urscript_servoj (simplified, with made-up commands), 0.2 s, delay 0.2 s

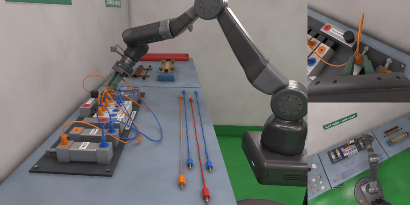R joints 21 50 52 39 58 -71, 749 -194 876, 53 37 -76, 57 -82 0, 24. Torso joints 320. Base. Camera 457 857 1194, 9 -93 -34, -100 -9 -1
servoj([0.3704, 0.8742, 0.9152, 0.6775, 1.0210, -1.2468])
rq_move(199)
set_torso([0.320])
set_base([0.000, 0.000, 0.0000])

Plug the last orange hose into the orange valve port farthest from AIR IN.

servoj([0.3652, 0.8140, 0.8487, 0.5461, 1.1583, -1.1792])
set_base([0.000, 0.000, -0.0001])
